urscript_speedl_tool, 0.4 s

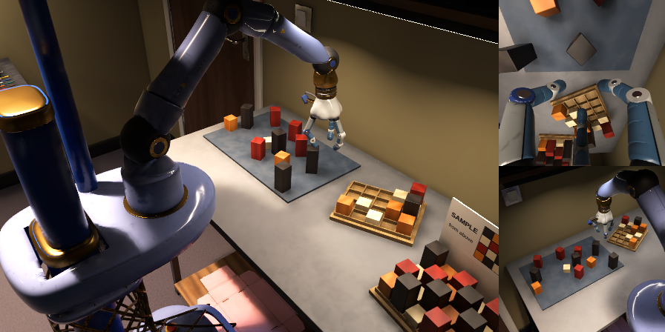R 220 668 1093, 9 99 -5, 99 -9 10, 56, tips 0 -36 146, 31 18 146, -31 18 147. Base. Camera 817, -1 57 82, 100 2 0

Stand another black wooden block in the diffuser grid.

speedl(in_tool([0.197, -0.139, -0.012, 0.09, 0.08, -0.51]), a=5)
rq_move(154)
set_thumb([0.000, 0.000, 0.000])
set_index([0.000, 0.000, 0.000])
set_middle([0.000, 0.000, 0.000])
set_base([0.000, 0.000, 0.000])
